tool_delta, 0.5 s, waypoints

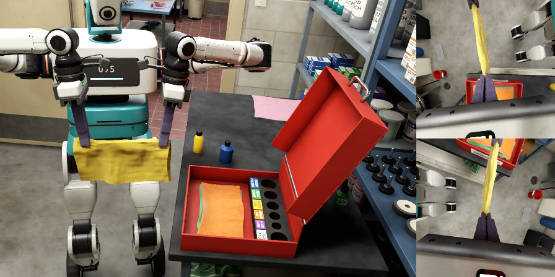R -276 533 840, 16 98 -12, 14 -14 -98, 2. L -75 533 868, -12 98 -16, -13 14 98, 2. Base. Camera 780, 4 51 86, 100 -9 0

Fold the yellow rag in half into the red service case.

R500500500500500500498 L499501500500500499498 B500500672
